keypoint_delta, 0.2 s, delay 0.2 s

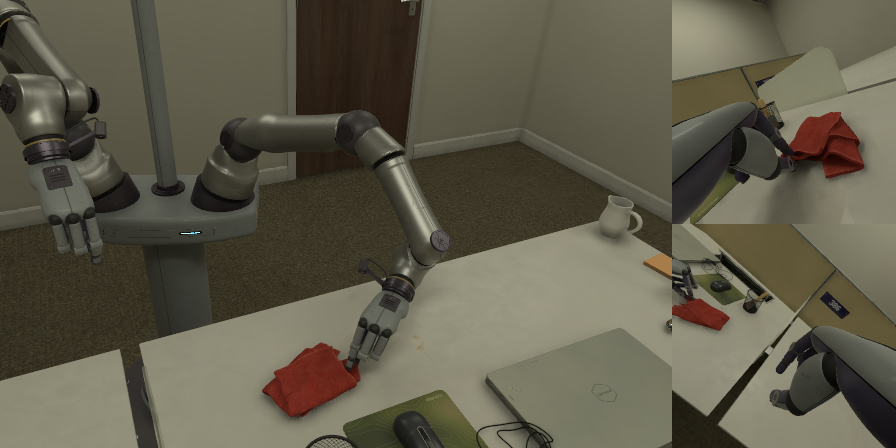R -380 510 716, 0 100 0, 53 0 -85, 7, tips 16 30 137, 24 72 138, 6 37 98, -11 30 88. L 65 752 723, -36 84 -41, 24 50 83, 0, tips 17 -40 138, 23 -55 138, 6 -33 90, -11 -27 71. Camera 778, 2 53 85, 100 -4 0

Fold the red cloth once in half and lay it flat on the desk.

R551502532468497474467498484t500500500i500500500m500500500r500500500 L499481496501503507501504507t501479492i499518492m500501494r500500500
